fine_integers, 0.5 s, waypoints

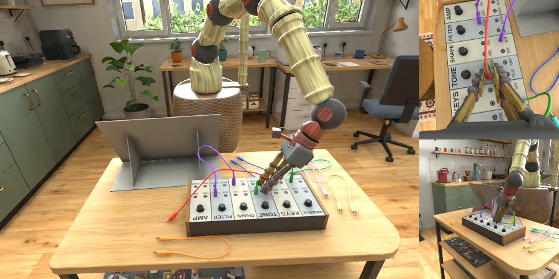R 632 168 91, -6 -50 -86, -99 12 0, 18. Base. Camera 1210 -8 576, -88 1 -48, 3 100 -4
63232,16850,9110,17882,-20245,4872,1782,0,0,0

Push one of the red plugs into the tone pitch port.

63548,17024,9810,18168,-20580,4489,1827,0,3,-1
